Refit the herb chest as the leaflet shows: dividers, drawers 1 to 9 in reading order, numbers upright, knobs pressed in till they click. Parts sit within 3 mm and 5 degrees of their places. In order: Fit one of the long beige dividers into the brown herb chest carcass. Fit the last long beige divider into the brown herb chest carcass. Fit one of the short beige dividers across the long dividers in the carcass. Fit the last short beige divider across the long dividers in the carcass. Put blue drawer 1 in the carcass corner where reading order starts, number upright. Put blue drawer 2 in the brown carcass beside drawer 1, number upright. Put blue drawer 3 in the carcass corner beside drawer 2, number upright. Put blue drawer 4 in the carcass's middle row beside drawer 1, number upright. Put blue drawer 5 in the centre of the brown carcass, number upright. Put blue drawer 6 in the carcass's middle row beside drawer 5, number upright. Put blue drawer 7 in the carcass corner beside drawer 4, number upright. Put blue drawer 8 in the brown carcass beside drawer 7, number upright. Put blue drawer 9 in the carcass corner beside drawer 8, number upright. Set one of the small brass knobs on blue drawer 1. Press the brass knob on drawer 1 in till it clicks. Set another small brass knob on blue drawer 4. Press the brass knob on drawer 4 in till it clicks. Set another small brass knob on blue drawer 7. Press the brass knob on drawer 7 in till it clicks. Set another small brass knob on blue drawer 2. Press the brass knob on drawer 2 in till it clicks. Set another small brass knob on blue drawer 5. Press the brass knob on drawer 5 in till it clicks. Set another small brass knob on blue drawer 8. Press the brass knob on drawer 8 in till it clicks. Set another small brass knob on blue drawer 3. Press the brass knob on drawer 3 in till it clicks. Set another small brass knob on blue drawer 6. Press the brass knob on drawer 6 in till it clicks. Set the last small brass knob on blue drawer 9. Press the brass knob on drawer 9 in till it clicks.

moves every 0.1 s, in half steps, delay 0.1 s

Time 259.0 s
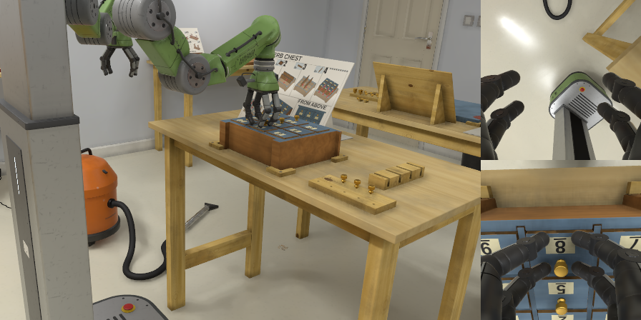C518 R517577585500600500439500579021t518481646i518519647m482519647r482481646e466536531 L390560691500600500598500478083t518549646i518450646m482451647r482550647e389517617

R501476498t500504500i500494500m500495500r500505500
R501480498t500504500m500495500
R499488497t500504500i500494500m500495500r500505500
R499494497t500504500i500494500m500495500r500505500
Rt500504500i500494500m500495500r500505500
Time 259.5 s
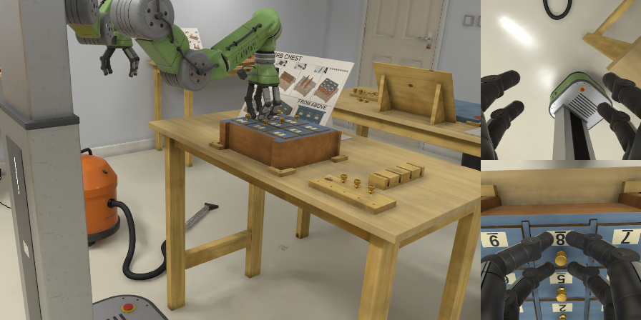C518 R517572585500600500439500579010t518486646i518512647m482514647r482486646e467534532 L390560691500600500598500478083t518549646i518450646m482451647r482550647e389517617

R499502497t500504500i500494499m500495500r500505500
R499506497t500504500i500495499m500495500r500505500
R499508497t500504500m500495500r500505500
R499512497t500504500i500498500m500495500r500505500
R499516497t500501500m500498500r500501500
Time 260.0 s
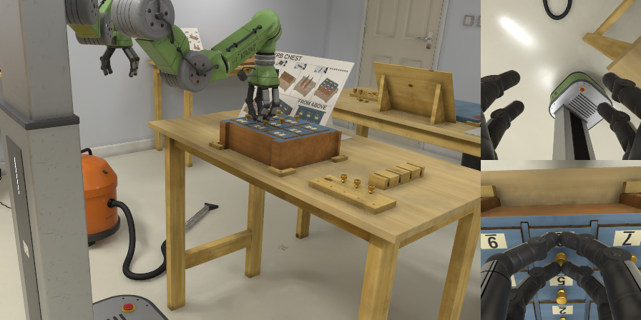C518 R517573585500600500439500579000t518491647i518506647m482507647r482492647e467534532 L390560691500600500598500478083t518549646i518450646m482451647r482550647e389517617

R498522496t500504498i500493497m500492497r500507497
R499526497m500493497
R501526496
R501524496i500494498r500508498
R501516496
